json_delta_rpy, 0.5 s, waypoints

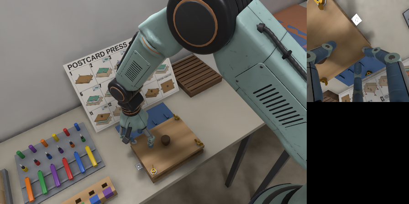R 454 245 874, -1 0 -100, 90 43 -1, 54, tips 0 -57 147, 21 12 146, -21 12 146. Base. Camera 0 334 1559, 63 -22 -75, -42 -90 -8

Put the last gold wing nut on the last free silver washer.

{"arm": {"position": {"x": 116.2, "y": -29.2, "z": -2.4}, "rotation": {"roll": -0.2, "pitch": -0.4, "yaw": -11.0}, "grip": 0.26, "thumb": {"thumb_x": 0.0, "thumb_y": 24.1, "thumb_z": 0.0}, "index": {"index_x": -1.0, "index_y": -0.3, "index_z": 0.9}, "middle": {"middle_x": 1.0, "middle_y": -1.0, "middle_z": 1.0}}}
